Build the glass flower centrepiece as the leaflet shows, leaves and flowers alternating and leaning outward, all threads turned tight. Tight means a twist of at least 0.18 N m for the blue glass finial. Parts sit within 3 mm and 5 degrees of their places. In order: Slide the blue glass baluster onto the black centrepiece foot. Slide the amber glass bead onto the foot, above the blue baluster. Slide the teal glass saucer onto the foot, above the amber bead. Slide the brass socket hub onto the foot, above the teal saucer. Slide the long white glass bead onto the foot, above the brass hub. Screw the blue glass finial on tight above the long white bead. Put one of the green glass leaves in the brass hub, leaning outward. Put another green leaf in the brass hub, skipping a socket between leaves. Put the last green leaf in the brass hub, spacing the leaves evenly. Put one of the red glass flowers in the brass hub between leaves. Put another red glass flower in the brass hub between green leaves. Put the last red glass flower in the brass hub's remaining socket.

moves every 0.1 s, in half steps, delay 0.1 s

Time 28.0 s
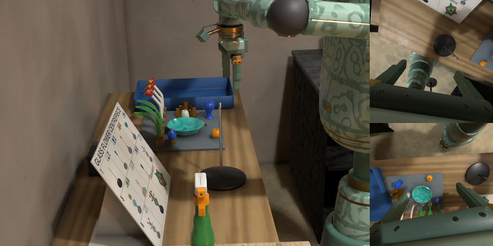C522 R534634735501600500517500401110e589543766 L527624637499600500483500599110e556565570

hold
B500498501
B498494503
B497488506
B495482508
R501500504 B494477511
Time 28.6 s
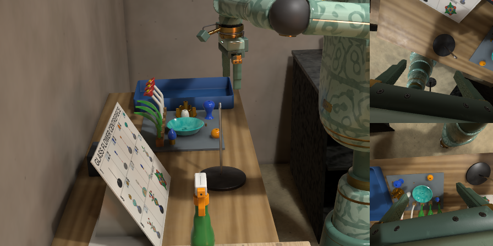C522 R533634737501600500518500402110e588543769 L528624639499600500482499598110e556565572

B493472514
B492467516
R500500500 B491464517
L501498501 B491462518
B491460519
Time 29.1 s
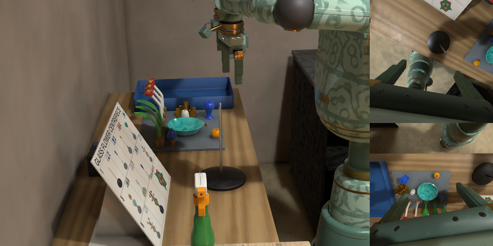C522 R529634749501600500524500403110e582543782 L529624651499600500477500597110e561565585

B490459520
B490459520
B490460519
B491462518
B492465517
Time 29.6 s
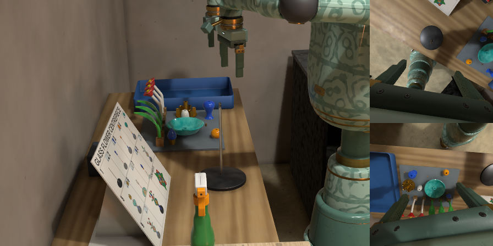C522 R523634764501600500531500405110e573543800 L530624666499600500470500595110e566565602

B493469515
B493473513
B494478510
B496484508
B498490505
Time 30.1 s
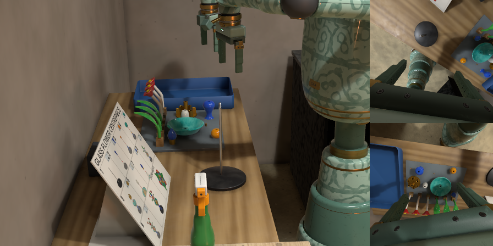C522 R518634774501600500535500406110e566543813 L529624676499600500465500594110e569565615

hold
hold
hold
hold
hold
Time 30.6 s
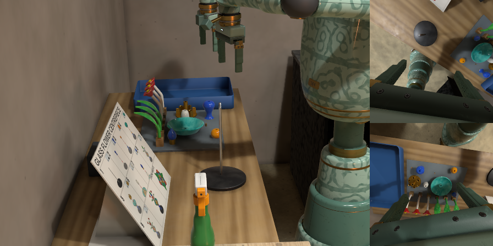C522 R517634774501600500536500407110e564543815 L529624677499600500464500593110e570565617

hold
hold
hold
hold
hold
hold
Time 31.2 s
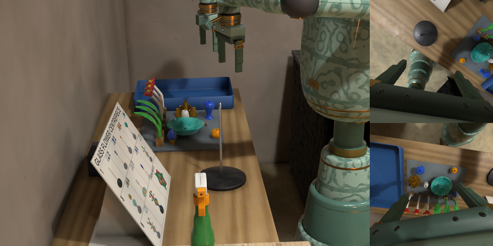C522 R517634774501600500536500407110e564543815 L529624677499600500464500593110e570565617

R502502496497502500500
R500506486492506500500e499506501
R502514473486512500500e496512504
R503520459477520499500e494518506
R501524446469528499500e495524510
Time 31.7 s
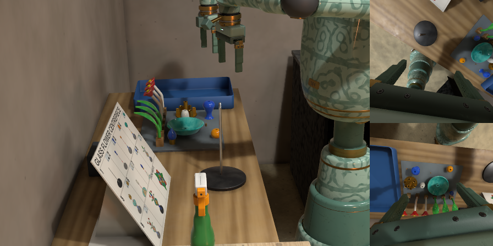C522 R517636770501600493530493405110e564545816 L529624677499600500464500593110e570565617

R499526435462536498500e494532511
R495524425455544496500e495540513
R491522418448554492500e497544514
R485516418444564487500e498552516
R477510423440574483500e501556518
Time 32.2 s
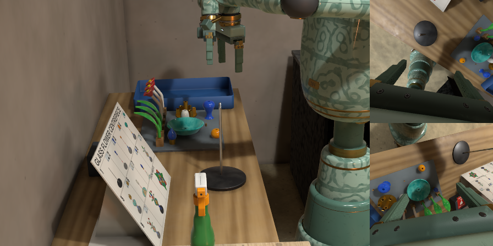C522 R516643751495590456490456411110e562553819 L529624677499600500464500593110e570565617

R465504434437582480500e507562519
R455502452436590476500e511564517
R447506473434596469500e512566516
R442512500434600466500
R443524527439604464500
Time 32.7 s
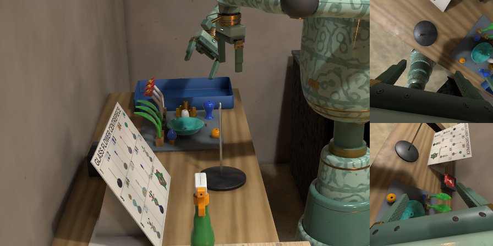C522 R505644738463560429428433481110e563569823 L529624677499600500464500593110e570565617

R450536552442604464500
R464550575447604465500
R479558591451602466500e529556508
R500570602458598468500e534554507
R520576608465594472500e535550505
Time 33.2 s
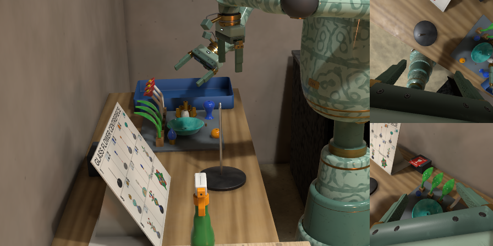C522 R495657756424550459441472576110e570585825 L529624677499600500464500593110e570565617

R534572603472588477500e534546504
R548570597478580477500e532540502
R557564586484570480500e531534501
R559554574489560486500e530532499
R555544561493548487500e527526499
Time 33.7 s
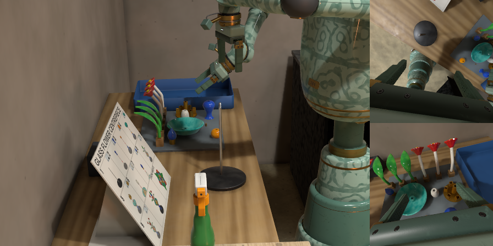C522 R505675781421562505505498600110e578595827 L529624677499600500464500593110e570565617

R548534545496538490500e518520499
R536522532499528493500
R522512518500516497500
hold
R501500501500502500500
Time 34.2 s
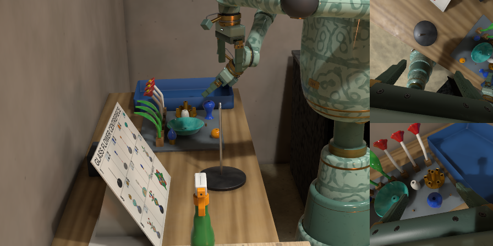C522 R515682790429567523530500595110e583600826 L529624677499600500464500593110e570565617

hold
hold
L508500479500498500500
L518500455500494500500
L527498430500490500500
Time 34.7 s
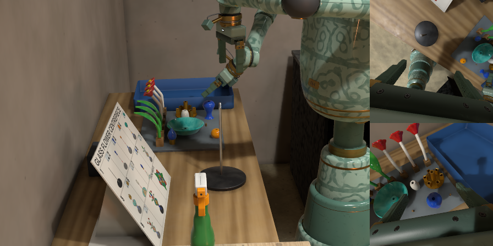C522 R514682790429567523531500595110e583600826 L530624674499600500463500593110e570565615

L533498413500488500500
L535500403500488500500
L538500401499488499500
L538500401499486499500
L538500403500486497500e563508424
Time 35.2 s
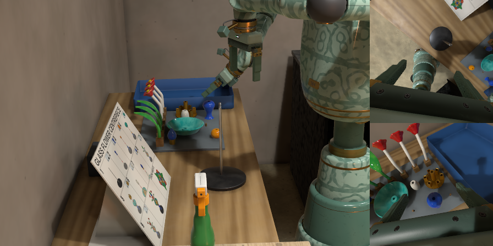C522 R514682790429567523531500595110e583600826 L539624651499600500453499588110e581564595

L538500401500486497500
L538500401499488499500
L538500403500488500500
L536498405500488500500
L537498402499486499500
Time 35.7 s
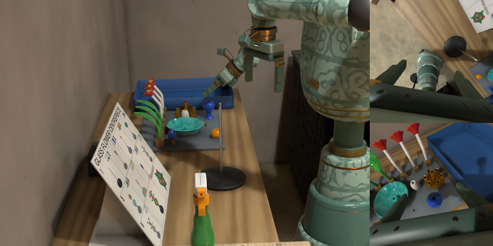C522 R514682790429567523531500595110e583601826 L549624625499600501443499582110e601565576

L537498402499486499500
L537500402499486499500
L537500402499488499500
L536500405499488499500
L535500409500488500500
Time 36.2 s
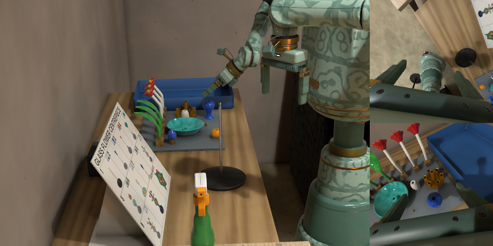C522 R514681790429567523531500595110e583600826 L559624598499600500434499575110e622566566

L529498423500490500500
L521500444499492499500
L511500471
hold
hold
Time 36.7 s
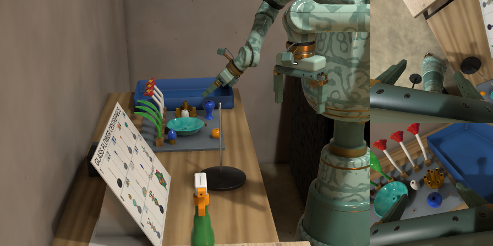C522 R514681790429567523531500595110e583601826 L565624583500600500428500570110e635568564

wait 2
L500498500
hold
Re491494503 Le501506499
R501498501e487492504 Le501508499
Re490494504
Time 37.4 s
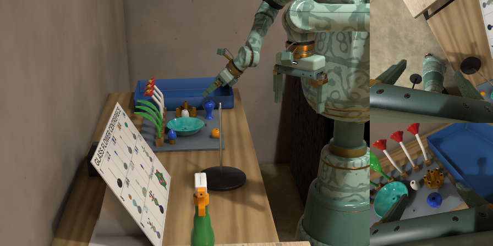C522 R514682790429567523531500595110e583600826 L565624583500600500428500570110e634568564

R500498500e491496503 Le501508499
Re489494503 Le501510499
Re486494502 Le501510499
Re483492502 Le501510499
Re479488501 Le501512499
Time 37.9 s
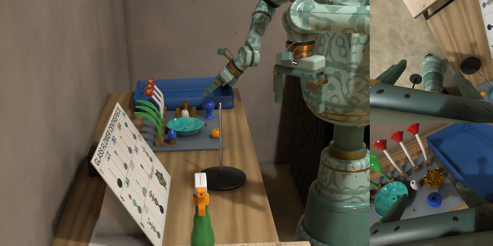C522 R515681790429567523531500595110e580599827 L565624583500600500429500570110e634570564

Re475486499 Le501512499
Re470482498 Le500512500
Re456474492 Le500512500
Re433460481 Le500512500
Re426454471
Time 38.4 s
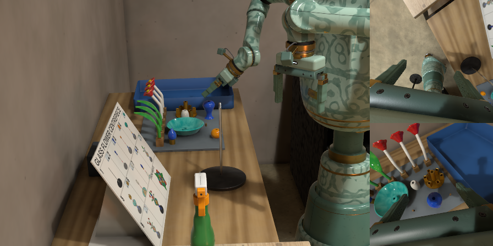C522 R515681790429567523531500595110e572594826 L565624583500600500429500570110e634573564

Re438464473
Re462480481 Le500510500
Re476488487
R500500500e481490488
Re486492491
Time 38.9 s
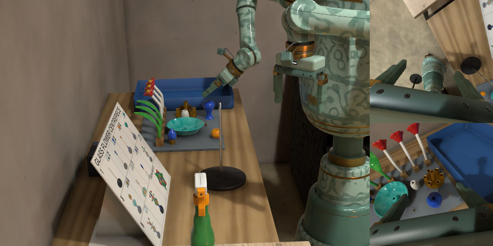C522 R515681790429567523531500595110e558586820 L565624583500600500428500570110e634576563

hold
L500500500
Re497498497 Le501506499
hold
hold
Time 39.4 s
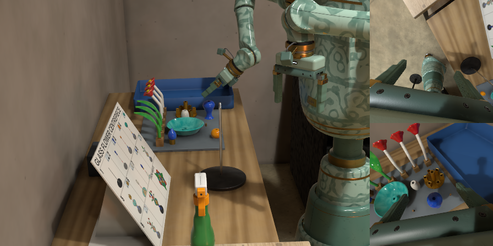C522 R515681790429567523531500595110e556585819 L565624583500600500428500570110e634577563

hold
hold
R501500501500500500460
R499502501500506500460
R496506501500516500469
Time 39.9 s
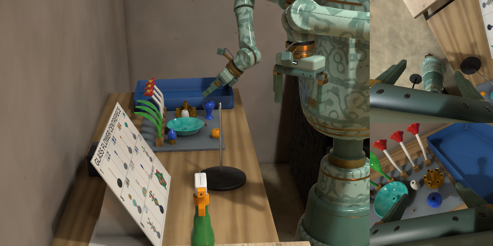C522 R515681790429567523531500595093e555585819 L565624583500600500428500570110e634578563

R493508504500522500500e592594545
R494508511500526500500e633634545
R496520507500520500500e610628520
R500538500e562594496
R499554496
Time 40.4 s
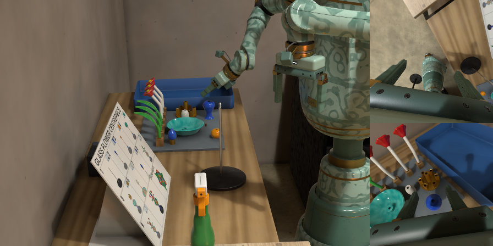C522 R513684792435567536548500588062e577609826 L565624584500600500428500570110e634578563

R499564499
R501558499
R501542499
R501524499
hold
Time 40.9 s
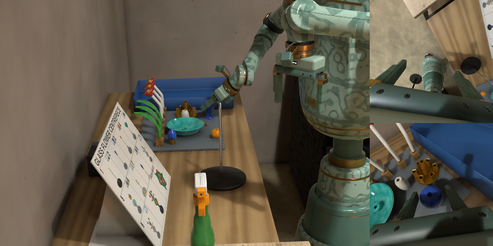C522 R513699791435567536548499588062e584625822 L565624584500600500428500570110e634577563

hold
hold
hold
R500498500499500499479
hold
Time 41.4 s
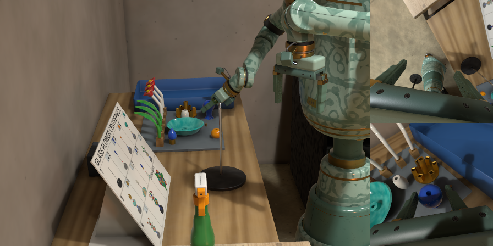C522 R513700791435567536548500588059e584625822 L565624583500600500428500570110e634577563

hold
hold
R500500500
R500500500500500500490
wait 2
R500480500
R499458499499498501500
R489428480500492503500
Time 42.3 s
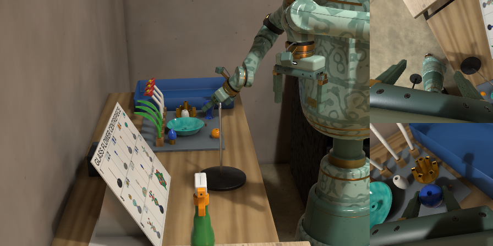C522 R513698791435568536548500588047e583624823 L565624583500600500428500570110e634578563

R480412456501482501500
R465418423500470500500
R453436398500460500500
R449446385500454500500
R454448379500450500500
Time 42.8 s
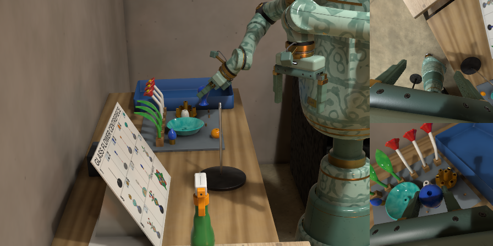C522 R506680776429567522529500596047e575615824 L565624583500600500428500570110e634577563

R462446376499448501500
R472446375499448501500
R484444372499446501500
R494442371500446500500
R506442373499446499500
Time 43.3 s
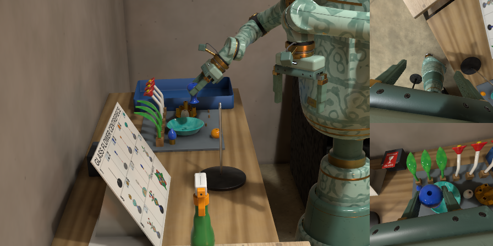C522 R498666744427567488483500599047e567624817 L565624583500600500428500570110e634577563

R518442373497444500500e455528455
R529444376499444501500
R539444378500446500500
R550442381500448500500
R560444383497448500500
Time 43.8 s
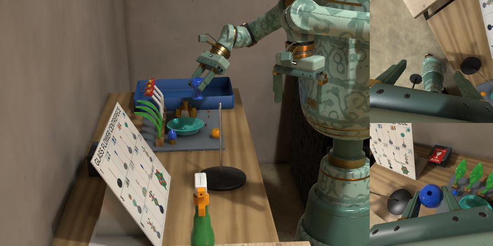C522 R503651712442568455439500579047e554631804 L565624583500600500428500570110e634578563

R568448389497448500500e450510429
R574448394499450499500e448508419
R575450402500454500500e450502415
R568456408500458500500
R543472426499472499500
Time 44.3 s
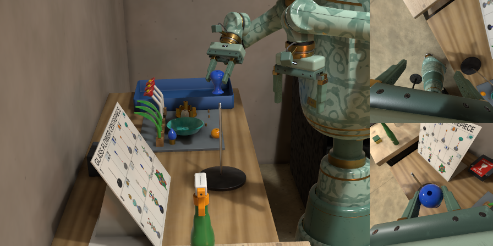C522 R521638684467568434411500545047e540633784 L565624583500600500428500570110e634578563

R514490448499486499500
R502498473
hold
hold
hold
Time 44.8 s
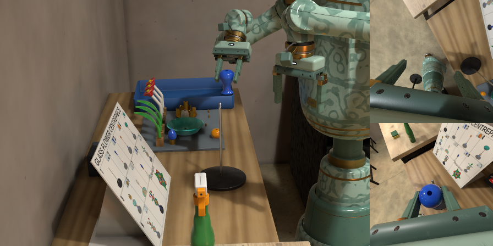C522 R526635672476568430406501533047e535632773 L565624583500600500428500570110e634578563

hold
R495500489
R488500473
R481500454500500503500
R479500443
R479500446e494508445
